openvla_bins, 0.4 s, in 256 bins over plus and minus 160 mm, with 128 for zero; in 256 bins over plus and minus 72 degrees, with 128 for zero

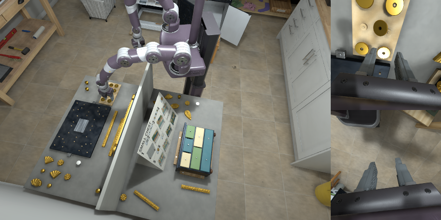R -217 -486 1535, -4 49 87, -91 34 -23, 43. L -428 -90 1412, -3 48 88, 98 20 -8, 43. Base. Camera 1255, 3 -49 -87

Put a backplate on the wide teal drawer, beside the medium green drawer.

128 128 128 128 128 128 116 124 138 138 127 128 128 100 128 128 128
